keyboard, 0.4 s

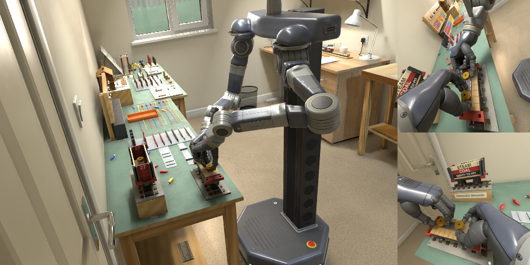R -50 638 1064, 21 63 -75, -96 -2 -29, 9, tips 19 30 123, 17 63 124, 7 43 72, -10 40 64, -21 39 58. L -28 621 1000, 1 100 0, 64 -1 -77, 30, tips 15 -24 124, 24 -69 125, 6 -69 125, -10 -40 65, -22 -39 58. Base. Camera 719, -5 43 90, 99 11 0

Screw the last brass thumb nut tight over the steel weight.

R> z6 L> d1 w2 q35 x1 little 0 0 1
